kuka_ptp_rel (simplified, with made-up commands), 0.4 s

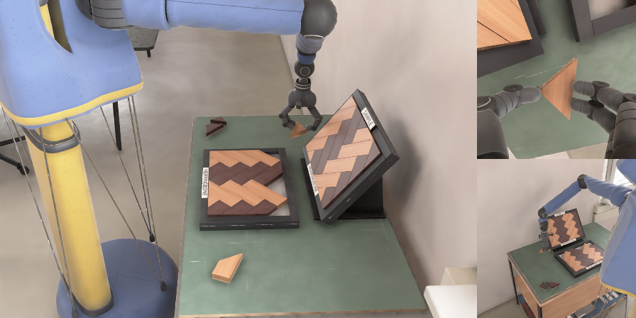R joints 89 45 -119 97 -60 -5 17, 745 -332 101, 1 1 -100, -56 83 0, 45, tips 0 -35 159, 15 32 160, -15 32 160. Torso joints 845. Base. Camera -470 -1571 1094, 49 67 -55, 81 -59 0

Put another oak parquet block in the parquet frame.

PTP_REL {A1 2.14, A2 3.47, A3 -4.44, A4 10.53, A5 2.25, A6 -4.78, A7 -31.30}
GRIP(29.9)
SET_torso({t1 -2.3})
